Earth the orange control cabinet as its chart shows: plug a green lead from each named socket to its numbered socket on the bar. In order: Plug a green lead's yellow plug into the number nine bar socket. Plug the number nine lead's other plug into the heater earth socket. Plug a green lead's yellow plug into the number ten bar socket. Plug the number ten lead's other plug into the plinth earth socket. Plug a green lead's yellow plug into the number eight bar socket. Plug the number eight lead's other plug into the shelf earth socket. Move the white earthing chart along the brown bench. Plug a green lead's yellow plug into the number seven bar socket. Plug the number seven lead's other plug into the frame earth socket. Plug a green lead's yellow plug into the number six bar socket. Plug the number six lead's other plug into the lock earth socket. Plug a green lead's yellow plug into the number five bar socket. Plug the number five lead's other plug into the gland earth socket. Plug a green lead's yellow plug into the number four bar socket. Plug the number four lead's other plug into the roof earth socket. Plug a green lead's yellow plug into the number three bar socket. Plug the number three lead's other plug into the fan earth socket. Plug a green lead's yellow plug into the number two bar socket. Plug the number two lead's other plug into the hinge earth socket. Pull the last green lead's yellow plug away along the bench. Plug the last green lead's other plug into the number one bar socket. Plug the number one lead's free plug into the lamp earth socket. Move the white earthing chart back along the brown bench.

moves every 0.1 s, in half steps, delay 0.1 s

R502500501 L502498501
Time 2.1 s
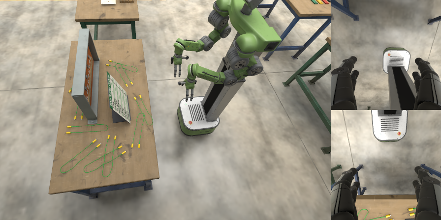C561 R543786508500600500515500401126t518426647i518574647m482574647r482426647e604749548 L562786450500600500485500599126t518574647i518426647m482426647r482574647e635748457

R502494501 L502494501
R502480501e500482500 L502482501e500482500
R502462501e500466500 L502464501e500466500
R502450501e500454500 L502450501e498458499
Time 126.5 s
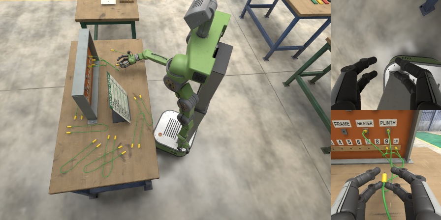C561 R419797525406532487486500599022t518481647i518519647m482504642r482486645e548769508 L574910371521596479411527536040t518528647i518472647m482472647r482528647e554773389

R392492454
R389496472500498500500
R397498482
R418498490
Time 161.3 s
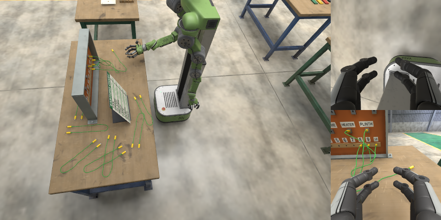C561 R436799563406531488487500599034t518475647i518525646m482525647r482475646e559773614 L608910489528596492405527486040t518528647i518472647m482472647r482528647e582773495

hold
hold
B504501500
B516502499
B531504499
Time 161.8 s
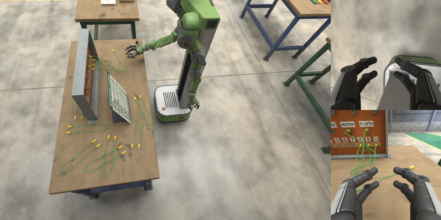C561 R436799562406531487487500599034t518475647i518525646m482525647r482475646e556773613 L607910488528596492405527486040t518528647i518472647m482472647r482528647e579773494

B541505499
B543505498
B535504498
B519502499
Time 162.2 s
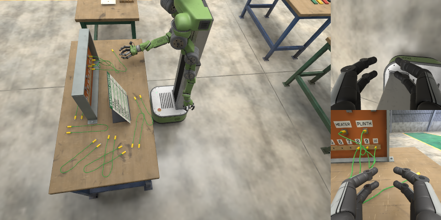C561 R418800558406532488488500599034t518475647i518525646m482525647r482475646e540773609 L589910484529595492405528487040t518528647i518472647m482472647r482528647e562773490

hold
hold
hold
hold
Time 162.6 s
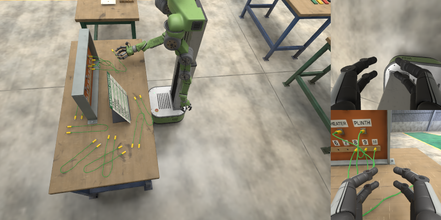C561 R418798559406531488487500599034t518475647i518525646m482525647r482475646e539773609 L588910483528596492405527487040t518528647i518472647m482472647r482528647e562773490

hold
hold
hold
hold
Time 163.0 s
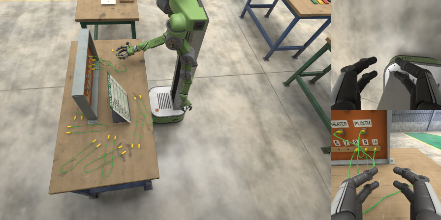C561 R416799558406531488488500599034t518475647i518525646m482525647r482475646e539773608 L587910483529596492405527487040t518528647i518472647m482472647r482528647e561773489

hold
hold
R501486474487490504500
R503472444474478511500
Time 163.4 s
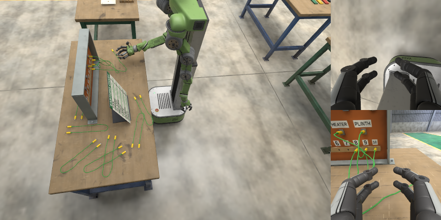C561 R417798556406529485485503599034t518475647i518525646m482525647r482475646e539773609 L588910483528596492405527487040t518528647i518472647m482472647r482528647e561773489

R511452417462466515500
R519432400453458520500
R531414401448454523500
R540404410448454525500
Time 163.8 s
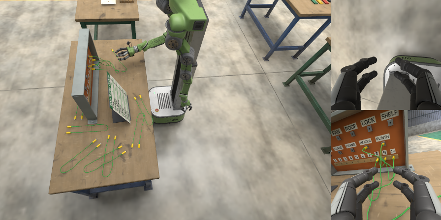C561 R420786539410511458461526589034t518475647i518525646m482525647r482475646e539774609 L588910483528596492405527487040t518528647i518472647m482472647r482528647e561773489

R541396433451460532500
R536388454453468538500
R513400490463488539500
R487422521475510535500
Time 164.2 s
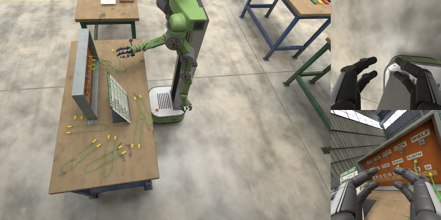C561 R428763526425473439434539564034t518475647i518525646m482525647r482475646e538778608 L588910483528596492405527487040t518528647i518472647m482472647r482528647e562773489

R463454537492528527500
R448486544506538517500
R442510541517542506500
R440524539522542499500
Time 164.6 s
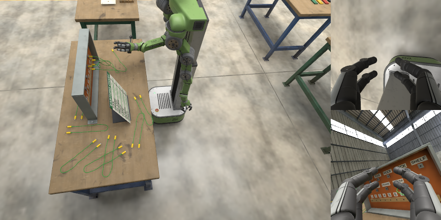C561 R420755534420459455442530576034t518475647i518525646m482525647r482475646e533780605 L588910483528596492405527487040t518528647i518472647m482472647r482528647e561773489

R438528538523542495500
R436526542523544495500
R430522557519552492500
R424522575512560487500
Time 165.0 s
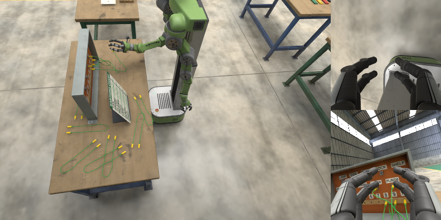C561 R407760543409466476469517594034t518475647i518525646m482525647r482475646e527780600 L588910483528596492405527487040t518528647i518472647m482472647r482528647e561773489

R428526589506566483500
R437532599501568476500
R454540601496570469500
R471548595493568465500
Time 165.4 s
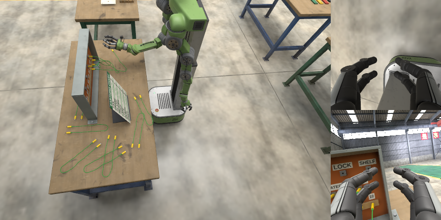C561 R392766564404479520517514598034t518475647i518525646m482525647r482475646e515779593 L588910483528596492405527487040t518528647i518472647m482472647r482528647e561773489

R491554586491566460500
R508558578487562458500
R522558561483556457500
R532556545481550459500
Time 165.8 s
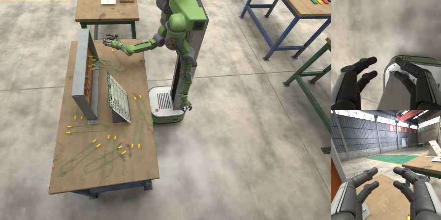C561 R392779582421507561561509579034t518475647i518525646m482525647r482475646e505777586 L588910483528596492405527487040t518528647i518472647m482472647r482528647e561773489

R535544529482540465500
R528532516487530474500
R517516508492518485500
hold
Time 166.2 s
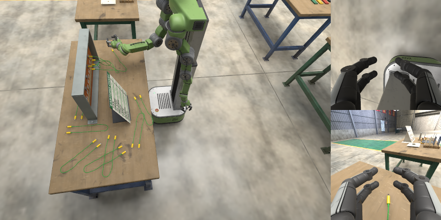C561 R399788588442529576580501560034t518475647i518525646m482525647r482475646e499775582 L588910483528596492405527487040t518528647i518472647m482472647r482528647e561773489

R502500502
hold
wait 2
R500498502
R499498504
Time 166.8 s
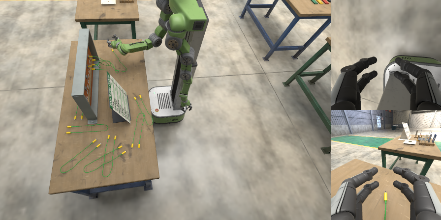C561 R400788588444531577581500559034t518475647i518525646m482525647r482475646e499775582 L588910483528596492405527487040t518528647i518472647m482472647r482528647e561773489

R499498504
hold
hold
hold
R500492500e500494500 L500492500e500494500
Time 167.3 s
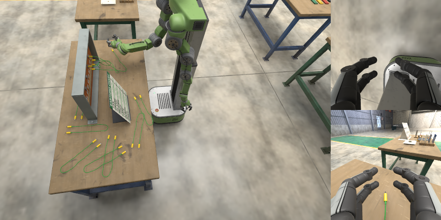C561 R399788588444531577581500559034t518475647i518525646m482525647r482475646e499775582 L588910483528596492405527487040t518528647i518472647m482472647r482528647e561773489

R500478500e500480500 L500478500e500478500
R500462500e500464500 L500462500e502462500
R500452502e500456500 L500450502e508450499
R500444502e500452500 L500444502e512442498
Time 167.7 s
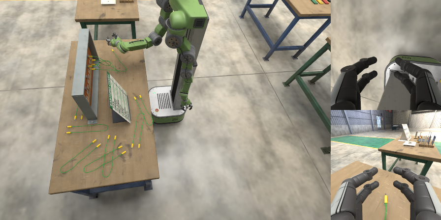C561 R399781588444531577581500559034t518475647i518525646m482525647r482475646e499768582 L588902483528596492405527487040t518528647i518472647m482472647r482528647e563766489

R502448502e500452500 L500446500e508446499
R502452500e500454500 L498452500e500452500
R500458500e500456500 L502458500e496458501
R498466502e500458500 L500468500e488468502
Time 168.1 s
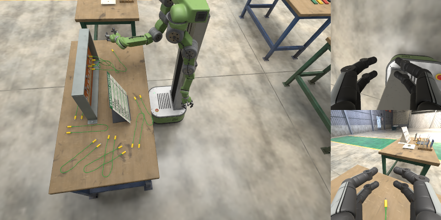C561 R399770588444531577581500559034t518475647i518525646m482525647r482475646e499758582 L588892483528596492405527487040t518528647i518472647m482472647r482528647e563755489

R500484502e502472500 L500482500e484484502
hold
hold
hold
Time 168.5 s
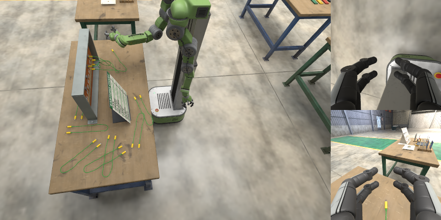C561 R399768588444531577581500559034t518475647i518525646m482525647r482475646e499755582 L588890483528596492405527487040t518528647i518472647m482472647r482528647e561753489

hold
R500526500
R500556500
R500586502 L500500502
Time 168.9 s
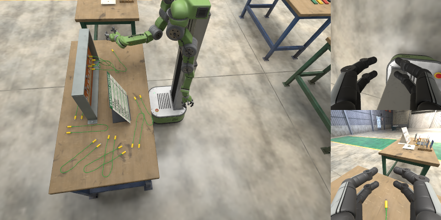C561 R399774588444531577581500559034t518475647i518525646m482525647r482475646e499756582 L588890483528596492405527487040t518528647i518472647m482472647r482528647e561753489

R500604500
R500610500
R500600500
R500578500
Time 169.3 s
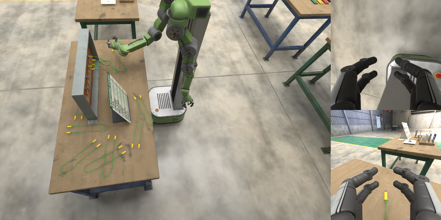C561 R399796588444530578581500558034t518475647i518525646m482525647r482475646e497758580 L588890483528596492405527487040t518528647i518472647m482472647r482528647e561753490

R502554500
R502528500
hold
hold
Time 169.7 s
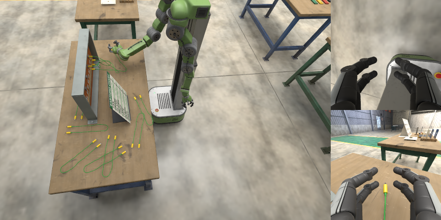C561 R399803588444530577581500559034t518475647i518525646m482525647r482475646e495758579 L588890483528596492405527487040t518528647i518472647m482472647r482528647e561753490

hold
R498512502t500505500i500495500m500495500r500505500
R496526501498498498500
R496536499t500505500m500495500r500505500
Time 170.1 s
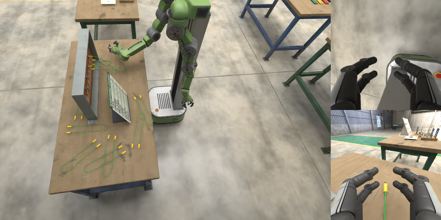C561 R399806588444531577581500559027t518479647i518522646m482522647r482478647e494758579 L588890483528596492405527487040t518528647i518472647m482472647r482528647e561753490

R498540500t500504499i500495499m500494499r500505499
R498538500t500510496i500485495m500485495r500514495
R500534500t500500501i500499500m500499500r500500501
R500524500t500497501m500504501
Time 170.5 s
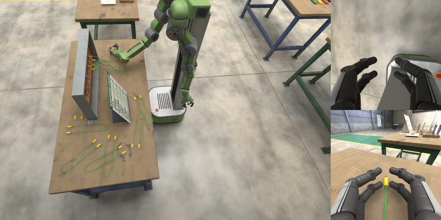C561 R398814588444531577581500559010t518486645i518512644m482512644r482487644e490757576 L588890483528596492405527487040t518528647i518472647m482472647r482528647e561753490

R500514500
R500506502r500497500
R500502502
hold
hold
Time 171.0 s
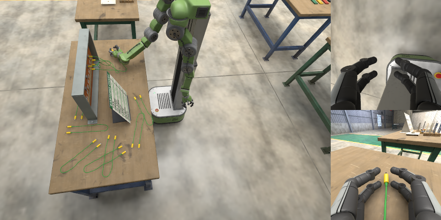C561 R398816588444532576580500559021t518481646i518518646m482518646r482481646e489757576 L588890483528596492405527487040t518528647i518472647m482472647r482528647e561753490

Rm500486495
Rm500483493r500508501
Rm500484493r500516495
Rm500485491
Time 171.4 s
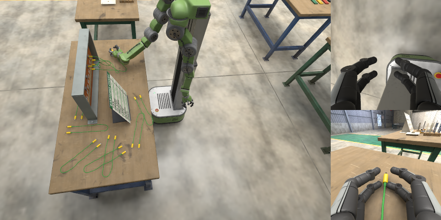C561 R398816588444532576580500559021t518481646i518518646m482504641r482486647e489757576 L588890483528596492405527487040t518528647i518472647m482472647r482528647e561753490

Rm500485490
R502500502
Rr500510495
Rm500486490
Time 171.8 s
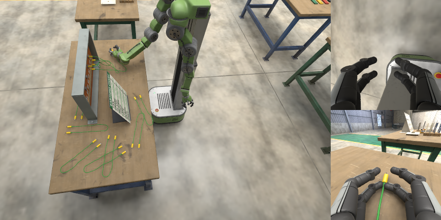C561 R398816588444532576580500559021t518481646i518518646m482502639r482486646e490757576 L588890483528596492405527487040t518528647i518472647m482472647r482528647e561753490

Rm500486491
Rm500487492r500512495
hold
hold
R500492500
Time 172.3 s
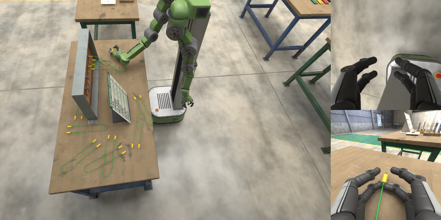C561 R398816588444532576580500559021t518481646i518518646m482501638r482484646e490757576 L588890483528596492405527487040t518528647i518472647m482472647r482528647e561753490

R500480500
R500464502
R502454502
R502456502
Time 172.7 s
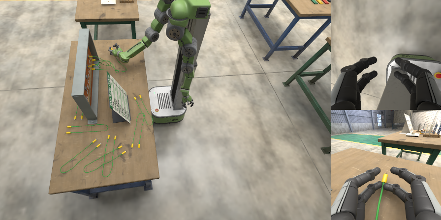C561 R398809588444532576580500560021t518481646i518518646m482501638r482484646e493758578 L587890483528596492405527487040t518528647i518472647m482472647r482528647e561753490

R500466502
R500482502
R500494500
hold
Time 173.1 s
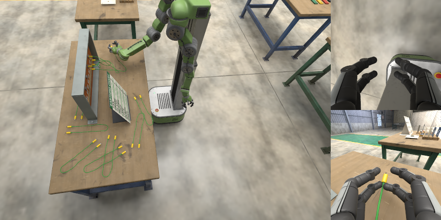C561 R398805588444532576580500559021t518481646i518518646m482501638r482484646e494758579 L588890483528596492405527487040t518528647i518472647m482472647r482528647e561753490

hold
R491480493500486500500
R481458479500470500500
R476436465502456502500
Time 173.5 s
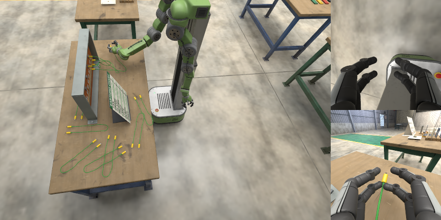C561 R396800586436532570574500567021t518481646i518518646m482501638r482484646e498758581 L587890483528596492405527487040t518528647i518472647m482472647r482528647e561753490

R476420450502446502500
R480412441502440502500
R486410436502438502500
R497412429500438502500
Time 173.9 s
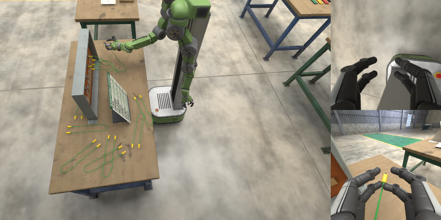C561 R391783573413531539541499591021t518481646i518518646m482500637r482484646e510759589 L588890483528596492405527487040t518528647i518472647m482472647r482528647e561753490

R506412426500438502500
R514414427500440502500
R517420430500444502500
R511430435500452502500
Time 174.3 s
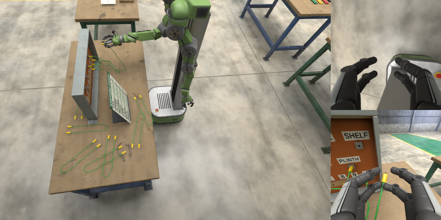C561 R393765556405531500500500600021t518481646i518518646m482500637r482484646e519756595 L588890483528596492405527487040t518528647i518472647m482472647r482528647e561753490

R498438441500458502500
R474452452500466502500
R453466461500474502500
R445482475498484500500
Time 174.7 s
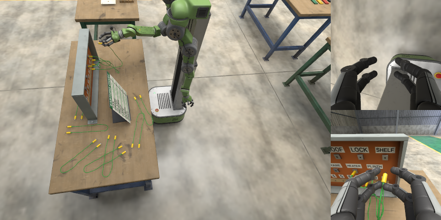C561 R389754545407529477475499597021t518481646i518518646m482500637r482484646e514753592 L588890483528596492405527487040t518528647i518472647m482472647r482528647e561753490

R451492486
R471500494
hold
hold
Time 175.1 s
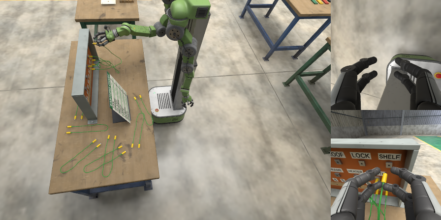C561 R382753542408529474472500596021t518481646i518518646m482500637r482484646e508753590 L587890483528596492405527487040t518528647i518472647m482472647r482528647e561753490

hold
hold
hold
hold
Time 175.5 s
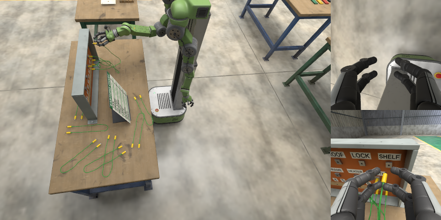C561 R383753542408529473472500596021t518481646i518518646m482500637r482484646e508753590 L588890483528596492405527487040t518528647i518472647m482472647r482528647e561753490

R500502500
hold
R500500500
hold
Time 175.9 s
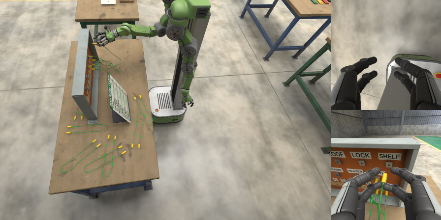C561 R383754542408529473472500596021t518481646i518518646m482500637r482484646e508753590 L588890483528596492405527487040t518528647i518472647m482472647r482528647e561753490

hold
R479500505501498492500
R460502509502496484500
R455500504502496486500
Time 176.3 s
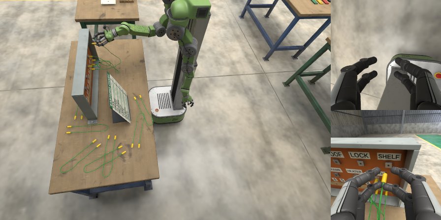C561 R379754543410534472471501596021t518481646i518518646m482500637r482484646e504751588 L588890483528596492405527487040t518528647i518472647m482472647r482528647e561753490

R462500499
R470500496
R478498497
R484498500
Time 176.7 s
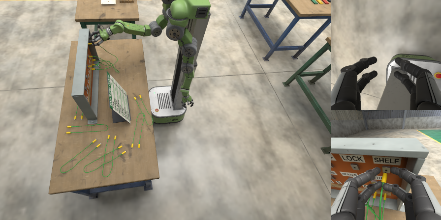C561 R371754542412537472470501595021t518481646i518518646m482500637r482484646e497750586 L587890483528596492405527487040t518528647i518472647m482472647r482528647e561753490

R488498500
hold
hold
hold
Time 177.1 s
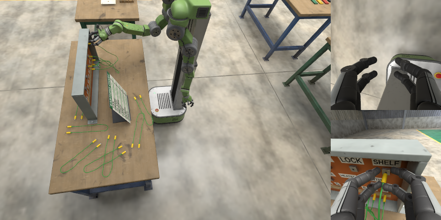C561 R370754542412537472470501595021t518481646i518518646m482499637r482483646e496750585 L588890483528596492405527487040t518528647i518472647m482472647r482528647e561753490

hold
hold
R490500501
R482500500e484504496
R478498499
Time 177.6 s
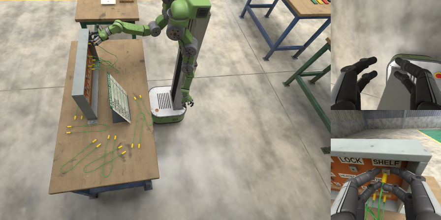C561 R370754542412537472470501595020t518481646i518517646m482498636r482482646e495750585 L588890483528596492405527487040t518528647i518472647m482472647r482528647e562753489

R476498499m500492495
R474498501m500493496r500516494
R473500503m500492496r500516495
R481502506
